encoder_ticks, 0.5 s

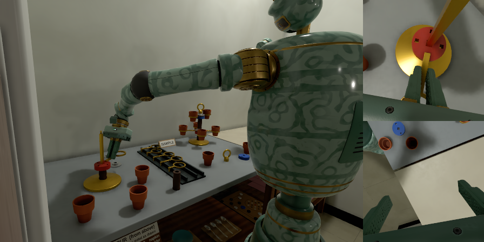R joints 127 55 -99 100 -116 128 -90, 454 -298 410, 1 0 -100, 100 0 1, 110. L joints 81 55 -98 61 109 -109 -2, 454 556 93, -33 35 -88, 73 69 1, 9. Torso joints 346. Base. Camera -361 701 408, 85 -49 -20, -49 -87 4
3494,2671,920,3187,729,3505,1027,110,2968,2675,929,2742,3286,811,2028,9,346,0,0,2048

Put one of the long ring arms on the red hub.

3494,2670,920,3187,729,3505,1027,110,2963,2670,930,2729,3287,812,2018,24,346,0,0,2048
